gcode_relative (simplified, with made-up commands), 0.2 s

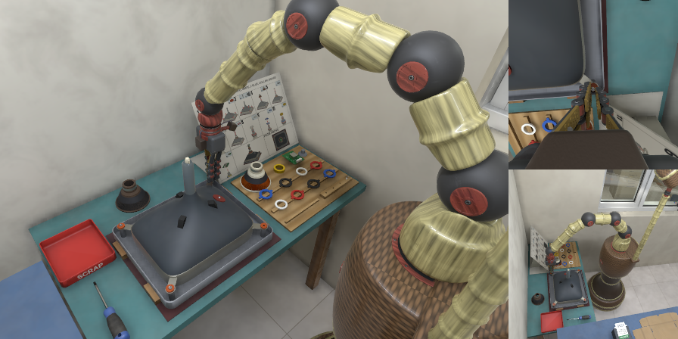R 717 -36 70, 1 0 -100, 98 -21 1, 8. Base. Camera 81 609 834, 45 -63 -63, -79 -61 5

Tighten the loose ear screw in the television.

G91 G1 X-3.3 Y1.2 Z-0.4 A-0.2 B0.1 C-25.8 S0.0
